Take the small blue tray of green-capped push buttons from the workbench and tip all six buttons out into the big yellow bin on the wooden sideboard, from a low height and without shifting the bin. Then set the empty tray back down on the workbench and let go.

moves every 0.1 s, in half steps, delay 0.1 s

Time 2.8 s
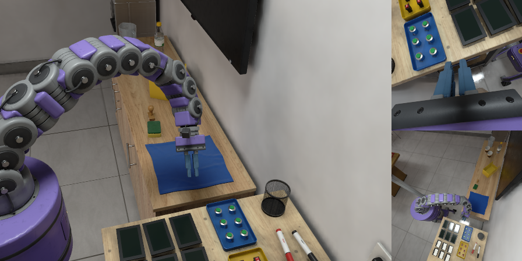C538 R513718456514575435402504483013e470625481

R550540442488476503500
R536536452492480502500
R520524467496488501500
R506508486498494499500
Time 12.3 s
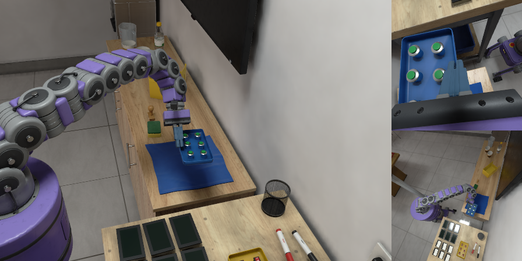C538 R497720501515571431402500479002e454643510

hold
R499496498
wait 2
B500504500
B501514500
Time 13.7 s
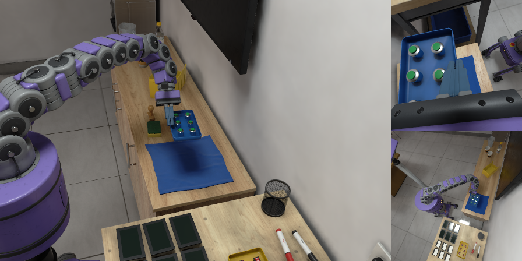C538 R485720538515570430402500479002e442643549

B502529500
B501515500
B501506500
B501506500
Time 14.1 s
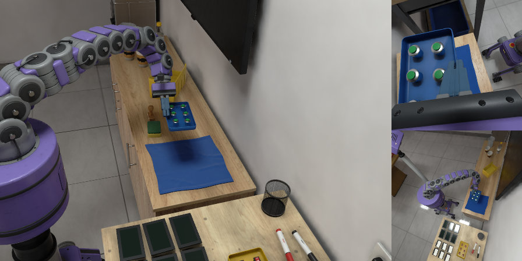C538 R482720548515571431402500479002e440641556

B502513500
B504521501
B506527501
B507533500
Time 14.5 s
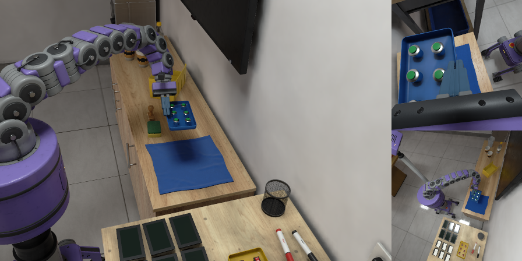C538 R481720555515571431402500479002e438643565

B508538500
B509542501
B511547501
B512551501
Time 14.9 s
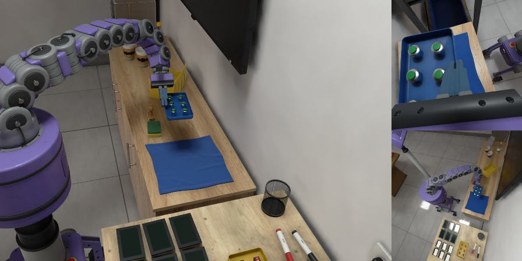C538 R478720574515571431402500479002e434643583

B512556501
B513560501
B514564501
B514566501
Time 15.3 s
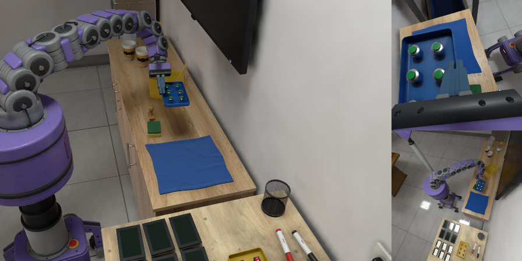C538 R474720596515571431402500479002e430643609

B515569501
B515571501
B515572501
B516572501
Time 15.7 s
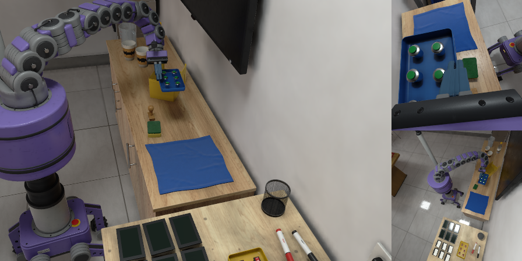C538 R467720631515571431402500479002e424643640

B516571501
B516571501
B515570501
B515569501
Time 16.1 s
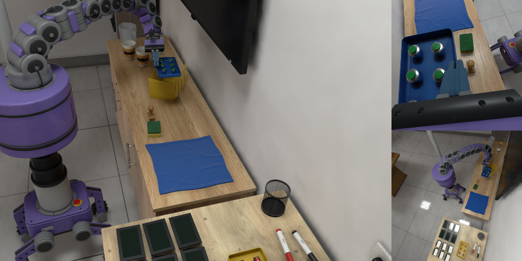C538 R461720662515571431402500478002e418643671

B514566501
B513563501
B513559501
B512556501
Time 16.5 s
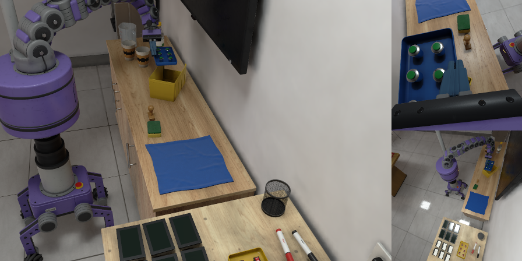C538 R456720687516570431402500478002e413643699

B511551501
B510547501
B509541501
B508536501
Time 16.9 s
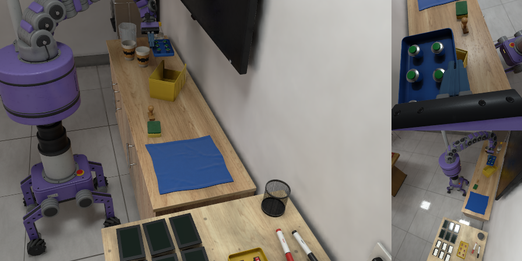C538 R452720709516571431403500478002e409642719

B507530500
B505523500
B504517500
B502511500
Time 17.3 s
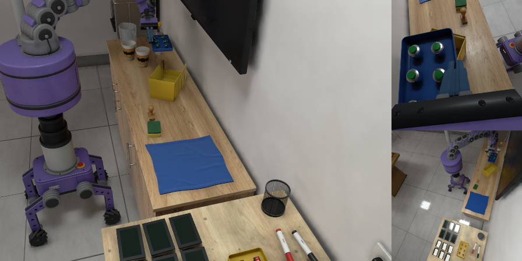C538 R450720722516571431403500478002e407642730

hold
hold
hold
hold
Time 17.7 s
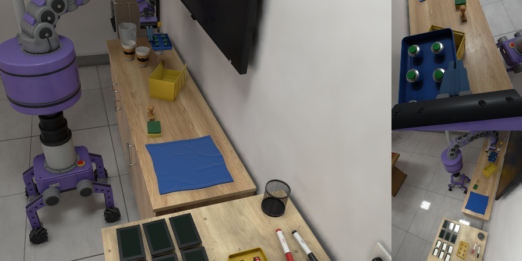C538 R449720723516571431403500478002e407642731

hold
hold
R503502497511500501500
R510510493522500504500
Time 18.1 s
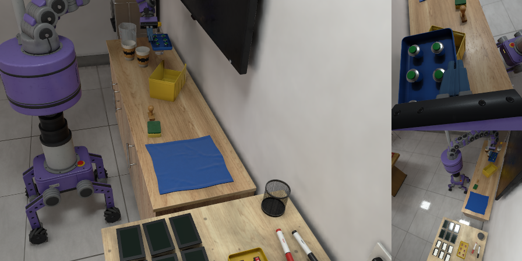C538 R450720723516571432403500478002e407641731

R515516487531502506500
R515526487536502508500
R516534485538500508500
R518542484539500505500
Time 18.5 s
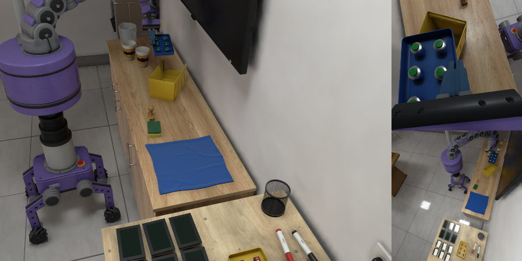C538 R454727721510588453402500478002e414633721

R517548480540500507500
R519544480540500507500
R514536475538500508500
R507528469537500506500
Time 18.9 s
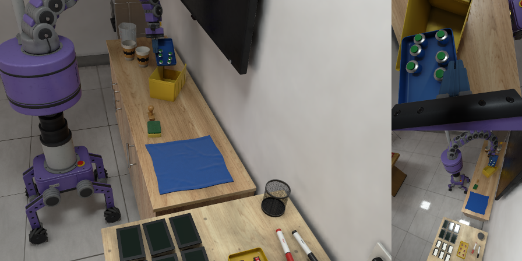C538 R457737718505597476402500478002e423631706

R506520465537500506500
R504512465536500508500
R506508471538500508500
R503506476538500508500
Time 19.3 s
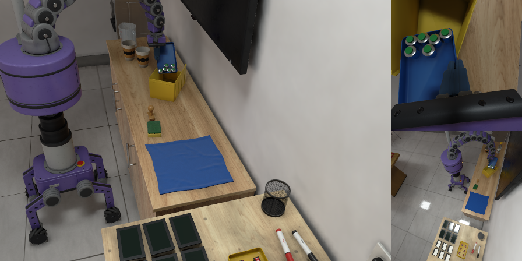C538 R459742712499600504403500478002e431630687

R500506477536500508500
R503506480537500506500
R503506482538500508500
R501506483538500508500
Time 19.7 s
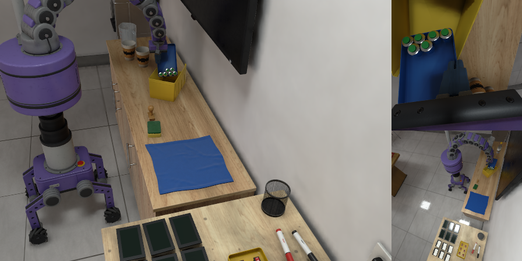C538 R460744708493595531402500478002e435636667

R501508483538500508500
R503506482537500506500e509554447
R501508483537500506500e520552448
R501508481538500508500e519558453
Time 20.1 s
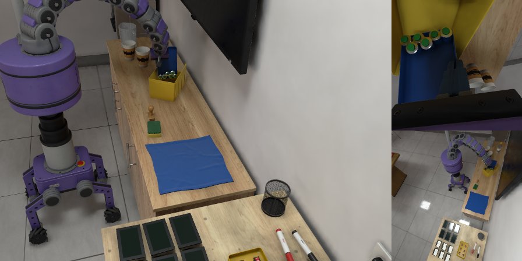C538 R460746704487582556402500478002e437647654

R503504482538500508500e521560456
R503500482538502508500e520564461
R500498485538500510500
R499498484538500508500
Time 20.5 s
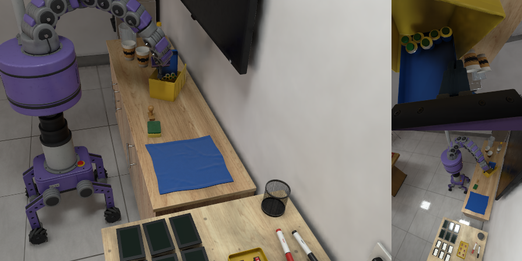C538 R461747701483563576402500478002e440660646

R503492480537500506500
R501486477538500508500
R500480477534500509500
R499478482529500508500
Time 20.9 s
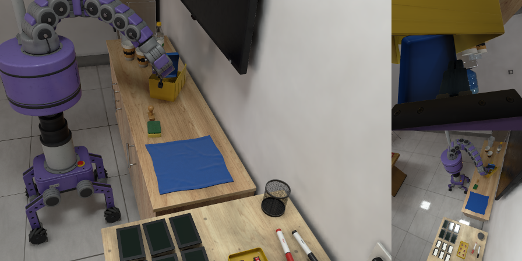C538 R463746696480539590402501478002e442674639

R497484490
R498492499507500502500e516504483
hold
hold
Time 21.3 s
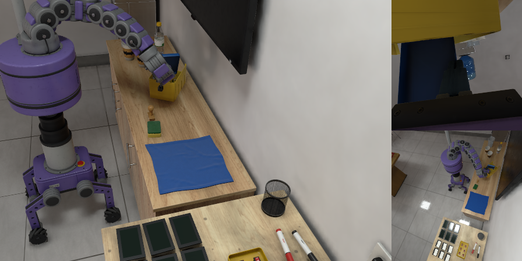C538 R463744695479529594402500478002e444677635

hold
hold
hold
hold
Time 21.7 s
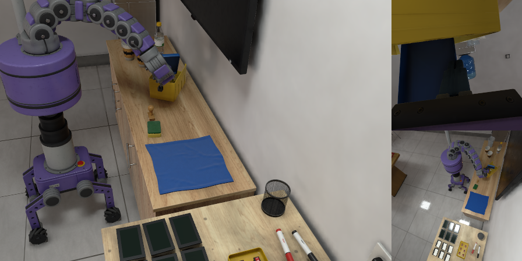C538 R463744695479529593402500478002e444677635

R496498501
hold
hold
hold
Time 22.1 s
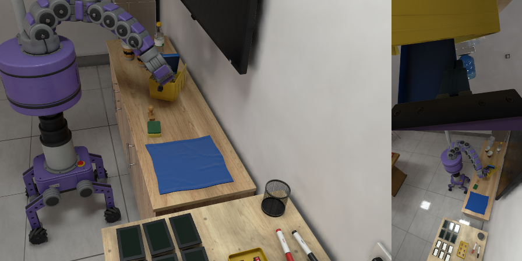C538 R462744695479529593402500478002e444677635

hold
hold
hold
R498476507487500498500
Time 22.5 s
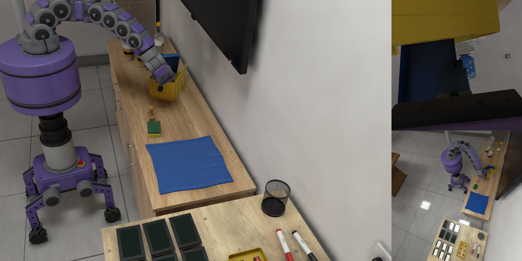C538 R462744695479529593402500478002e444677635

R498454515476500495500
R495444520471498492500e485394521
R495448518471498492500
R492448523469500494500
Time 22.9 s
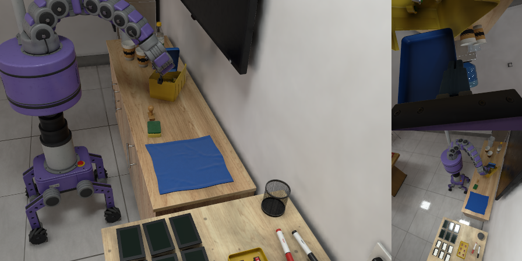C538 R462735698481545587402500478002e441656637

R494446523467500493500
R497442505466500491500
R504438470468498491500
R508440435471498492500
